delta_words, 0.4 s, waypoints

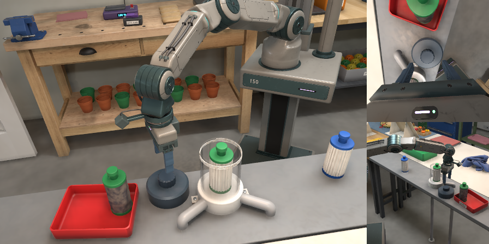R -83 519 581, -1 100 2, -39 -2 92, 72. Camera 650, -3 57 82, 100 6 0

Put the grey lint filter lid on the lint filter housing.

R right 3 down 72 near 2 tipaway 0 close 6
